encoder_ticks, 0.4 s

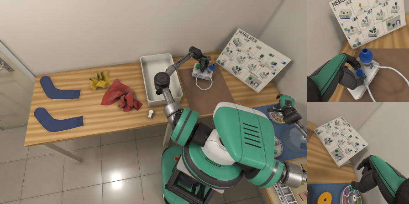R joints 149 77 -137 131 43 -47 63, 537 -245 1033, 44 -1 -90, 89 17 43, 25, tips 15 19 124, 15 74 125, 6 44 74, -10 40 66, -21 39 59. L joints 97 54 -85 73 101 -59 5, 635 269 956, -15 -24 -96, -95 29 8, 32, tips 15 -24 124, 23 -70 125, 6 -70 125, -10 -40 66, -22 -39 60. Torso joints 220. Base. Camera -311 203 1997, 42 22 -88, 48 -88 1
3745,2929,486,3538,2534,1515,2766,25,15,19,124,15,74,125,6,44,74,-10,40,66,-21,39,59,3152,2663,1077,2883,3197,1372,2106,32,15,-24,124,23,-70,125,6,-70,125,-10,-40,66,-22,-39,60,220,0,0,2048

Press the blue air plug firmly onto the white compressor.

3745,2929,486,3537,2533,1516,2767,25,16,19,124,15,74,125,6,44,74,-10,41,66,-21,39,59,3151,2665,1078,2883,3198,1371,2104,31,15,-24,124,24,-70,126,6,-70,126,-10,-40,67,-21,-39,60,220,0,0,2048
